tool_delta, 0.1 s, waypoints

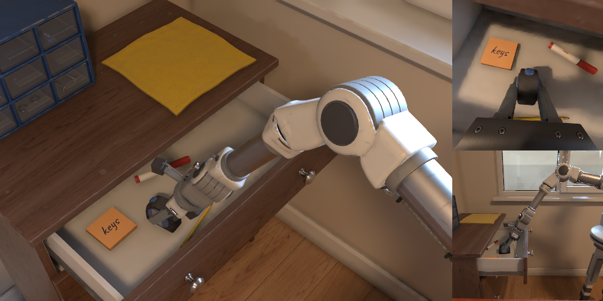R -141 920 672, -49 82 31, 53 0 85, 32. Camera 948, 0 74 68, 100 0 0

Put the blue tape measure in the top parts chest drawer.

R500500500500500500545
